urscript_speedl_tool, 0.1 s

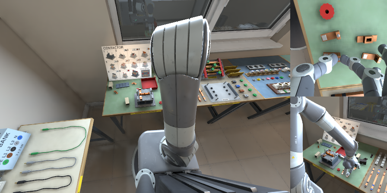R 224 673 431, 0 100 6, 3 -6 100, 3, tips 0 -14 175, 30 94 176, 0 12 178, -30 94 177. Base. Head -3 56. Camera 702, 0 83 56, 100 0 0

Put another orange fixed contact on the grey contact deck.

speedl(in_tool([0.001, 0.001, -0.022, 0.00, 0.00, 0.00]), a=5)
rq_move(255)
set_thumb([0.000, 0.000, 0.000])
set_index([0.000, 0.000, 0.000])
set_middle([0.000, 0.000, 0.000])
set_ring([0.000, 0.000, 0.000])
set_base([0.000, 0.000, 0.00])
set_head([0.00, 0.00])
